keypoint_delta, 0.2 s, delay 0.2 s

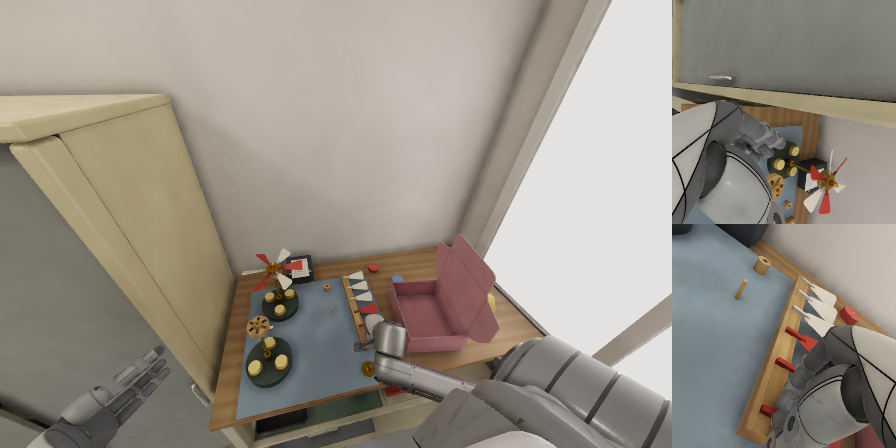R 118 786 432, 0 100 0, -10 0 100, 0, tips 18 41 122, 20 57 124, 7 47 78, -11 44 69. L -321 414 194, 41 1 91, 50 -84 -22, 104, tips 9 10 133, 25 -112 135, 6 -113 135, -11 -113 131. Base. Camera 1626, 0 56 83, 100 0 0

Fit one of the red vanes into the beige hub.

R500489500500501495499501504t501508497i501492496m500500496r500500496 L500500500 B500500500
